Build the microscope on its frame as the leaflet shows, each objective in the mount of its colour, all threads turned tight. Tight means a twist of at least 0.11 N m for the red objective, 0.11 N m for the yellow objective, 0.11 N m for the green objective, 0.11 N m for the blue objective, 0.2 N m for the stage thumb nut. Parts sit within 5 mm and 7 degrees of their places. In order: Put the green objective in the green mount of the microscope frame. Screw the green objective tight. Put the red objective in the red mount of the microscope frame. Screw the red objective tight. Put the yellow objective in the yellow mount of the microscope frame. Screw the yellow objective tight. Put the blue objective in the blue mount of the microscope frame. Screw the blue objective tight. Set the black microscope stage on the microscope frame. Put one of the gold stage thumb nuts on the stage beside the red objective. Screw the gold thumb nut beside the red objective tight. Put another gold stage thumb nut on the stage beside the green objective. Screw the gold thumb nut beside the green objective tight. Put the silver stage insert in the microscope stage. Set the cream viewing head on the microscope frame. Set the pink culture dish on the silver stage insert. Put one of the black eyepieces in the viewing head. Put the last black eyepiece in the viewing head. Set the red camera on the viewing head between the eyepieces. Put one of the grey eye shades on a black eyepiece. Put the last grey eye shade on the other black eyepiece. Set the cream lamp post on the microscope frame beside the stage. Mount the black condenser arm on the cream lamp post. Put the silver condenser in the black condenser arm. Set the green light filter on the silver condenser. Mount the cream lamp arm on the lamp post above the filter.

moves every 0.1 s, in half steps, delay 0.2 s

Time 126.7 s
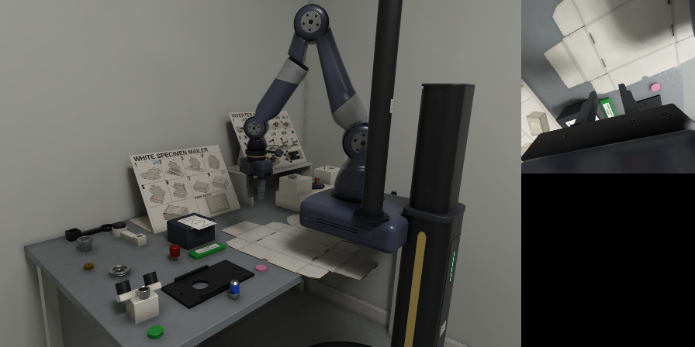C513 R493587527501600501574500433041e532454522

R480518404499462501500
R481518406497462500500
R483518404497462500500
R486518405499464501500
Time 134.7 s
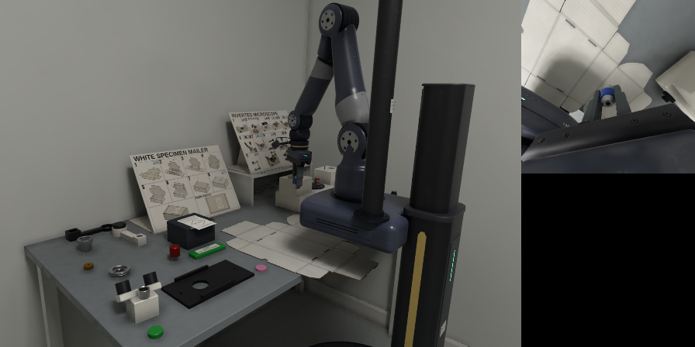C513 R533582573500600500462500593024e557449543

R541490604501462499500
R542492605500462500500
R542494605500464500500
R541496604501464499500
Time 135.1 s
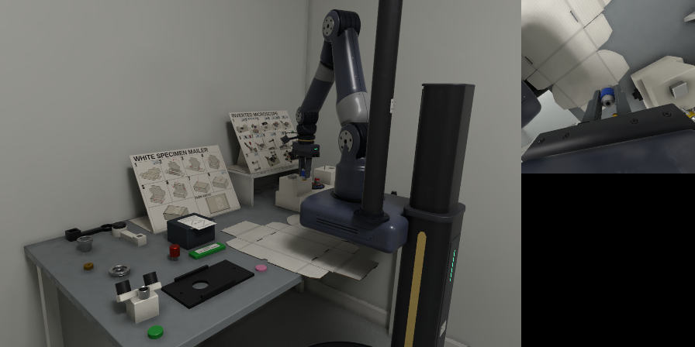C513 R542580595500600500438500579024e560452553

R541496604503462500500
R542500602501462501500
R542502602500462500500
R541506601501464499500
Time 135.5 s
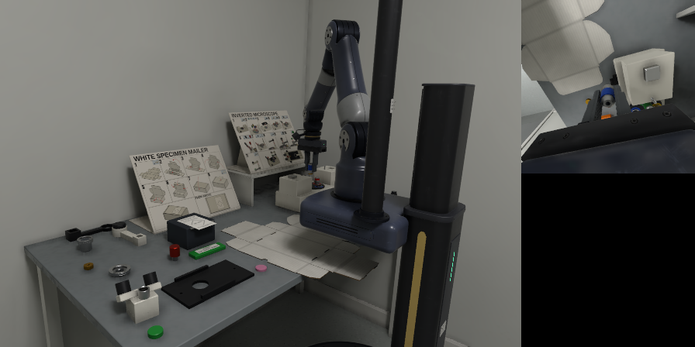C513 R551580617499600500419500559024e564458565

R541512598501464499500
R540520594501464499500
R533532578501470499500
R523538558501478501500
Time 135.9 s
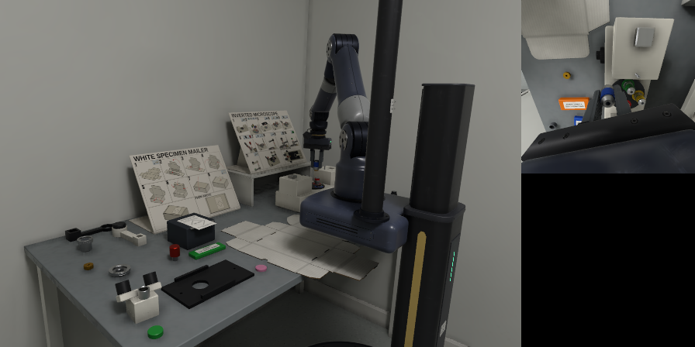C513 R560582639500600499406500535024e568468579

R511530530501488501500
R504516510
hold
hold
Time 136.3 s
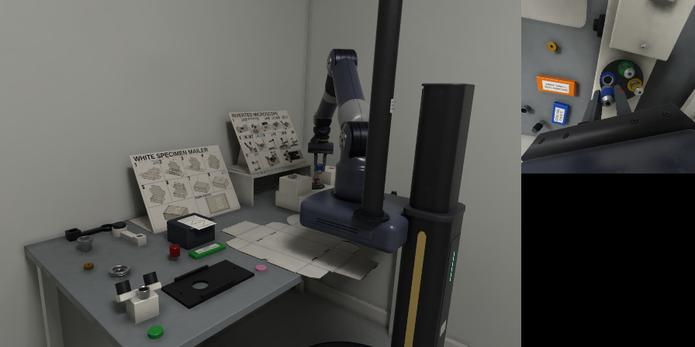C513 R564589650500600499402500521024e569475586

R500498497
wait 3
R500498497
R499498496
hold
R500498497
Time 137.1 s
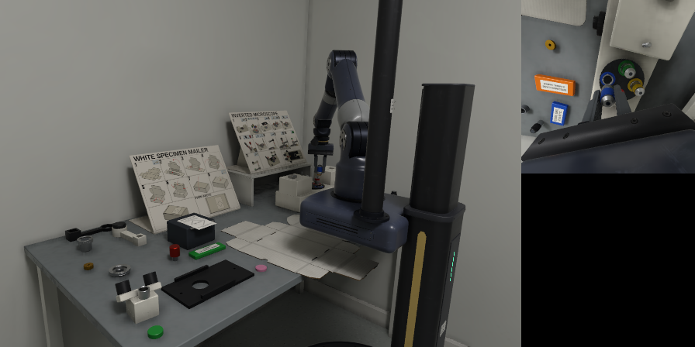C513 R564590650500600500402500521024e569475586

hold
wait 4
R501522499
R501544499
R501550499
